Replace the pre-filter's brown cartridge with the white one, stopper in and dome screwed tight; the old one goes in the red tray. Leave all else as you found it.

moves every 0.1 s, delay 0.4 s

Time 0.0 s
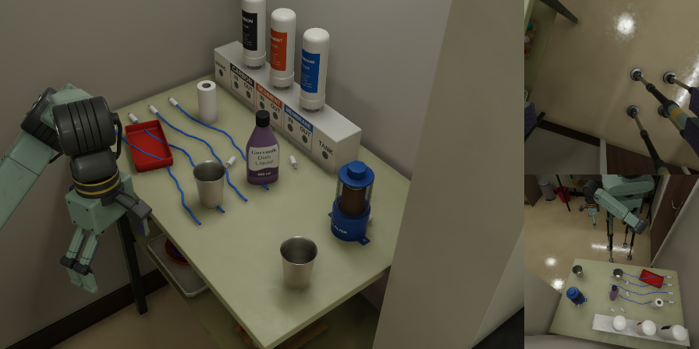C542 R441681399502600491449494414120e402668471

hold
R500497500
R500491500e500491500
R500483500e500483500
R500477500e500478499
R500476500e500477498
R500477500e500478499
R500478500e500479500
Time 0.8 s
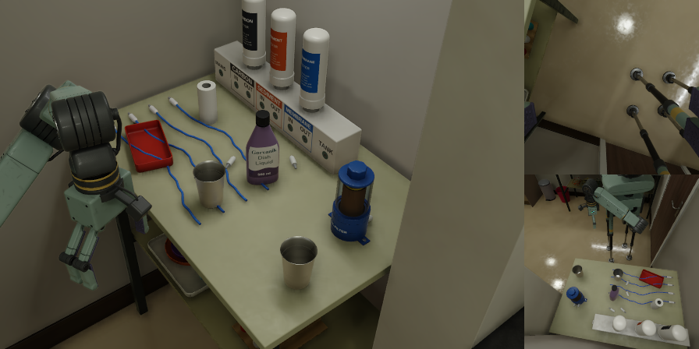C542 R441678399502600491449494414120e402667471

R500480500e500480500
R500481500e500480500
R500483500e500481501
R500488500e501485503
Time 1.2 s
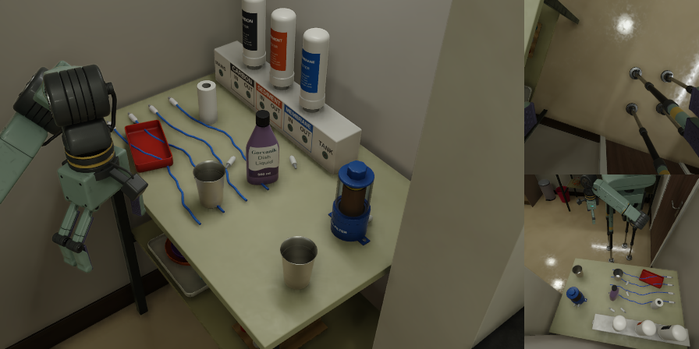C542 R441668399502600491449494414120e402657470

Re501492502
hold
hold
hold
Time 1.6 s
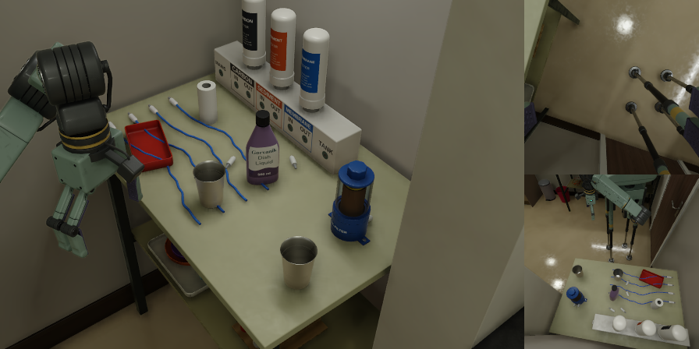C542 R441661399502600491449494414120e402649470

hold
B501499500
B503495500
B507489500
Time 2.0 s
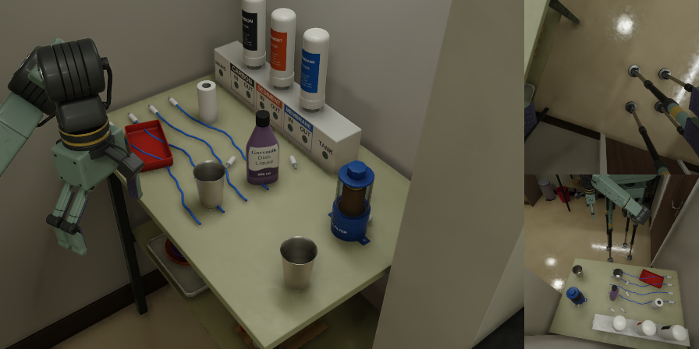C542 R441660399502600491449494414120e402647471

B512482500
B516475500
B519469500
B522465500
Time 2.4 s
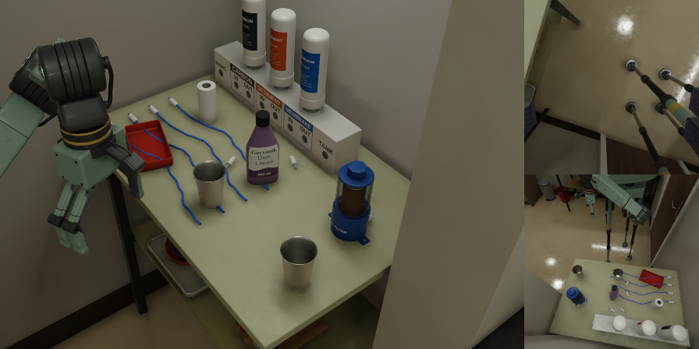C542 R442660399503600491449494414120e403647471

B524463500
B526460500
B526459500
B526458500
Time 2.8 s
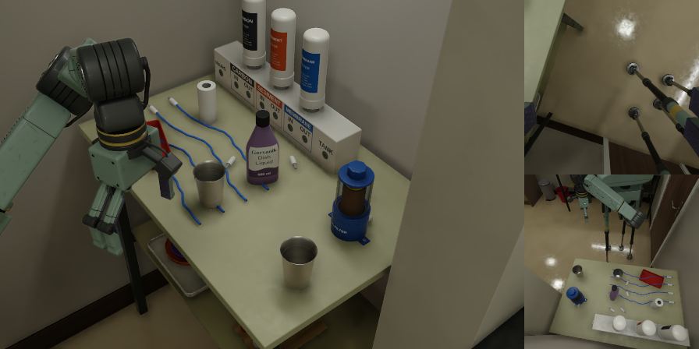C542 R456660398503600491449494414120e415647471

B526460500
B524462500
B522466500
B519471500
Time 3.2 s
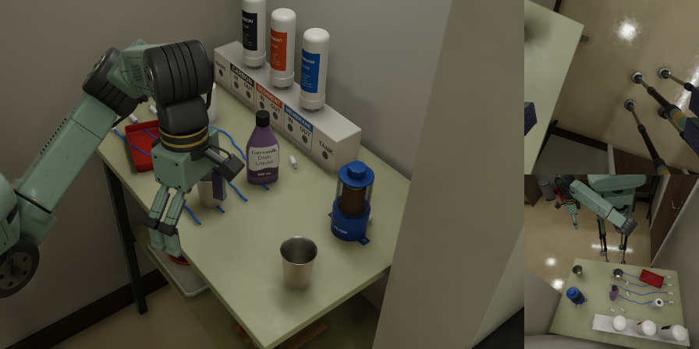C542 R476660398502600491449494414120e434647470

B516476500
B511482500
B507488500
hold
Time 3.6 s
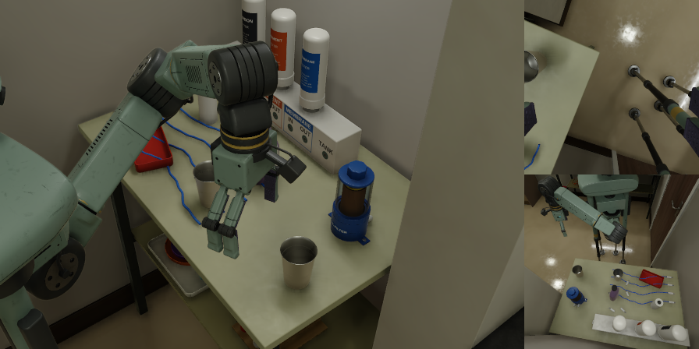C542 R495660397502600491449494414120e454647470

hold
hold
hold
hold
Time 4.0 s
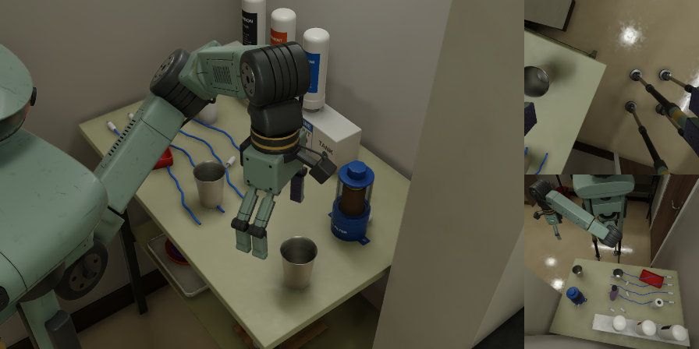C542 R503660397502600491449494414120e464647469

hold
hold
R503501505500502500460
R507503512501505500460
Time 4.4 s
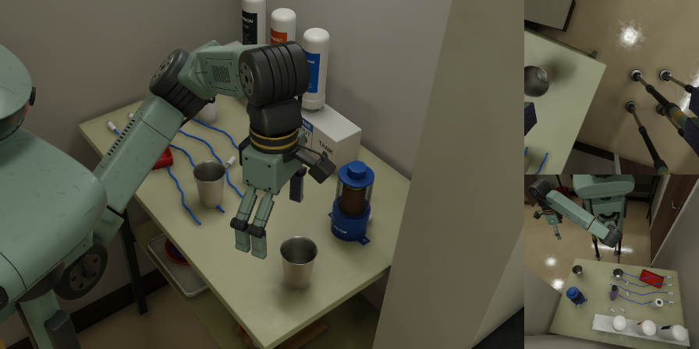C542 R503660397502600491449494414120e464647469

R514506523501509499460e499510509
R519509531501513499460e493509512
R524511540502516499460e488506514
R526511544502518499460e487504512
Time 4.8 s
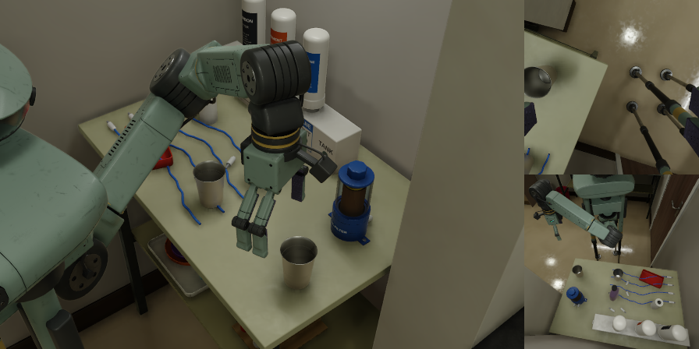C542 R504660399502600491447494415119e464647470

R527511545502518499500e489504510
R527512546502518499500e491504508
R527512545503519499500e494504507
R527512545503519499500e497504505
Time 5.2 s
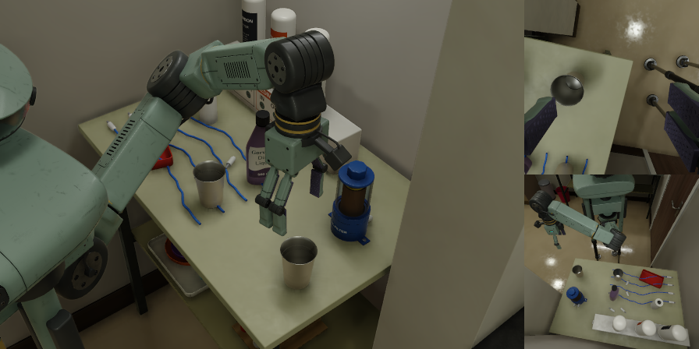C542 R512664413502600493432496427089e462651474

R527512545502518499500e499504503
R528512546502518499500e501505502
R527512544502518499500e505504500
R527512544503519499500e508505498
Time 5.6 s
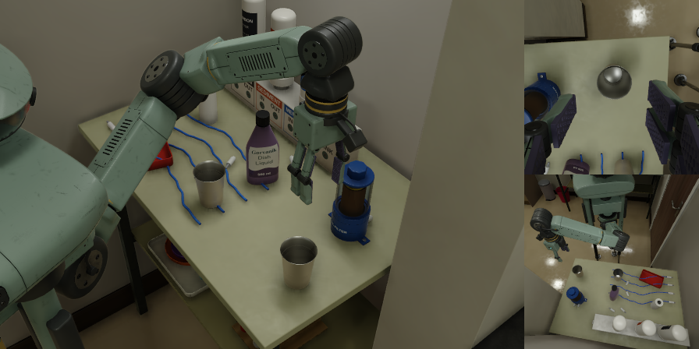C542 R523669432501600495414498448063e458653478

R526511542503518499500e510505496
R523509536502515499500e510504495
R517507525502511499500
R510504515501507500500
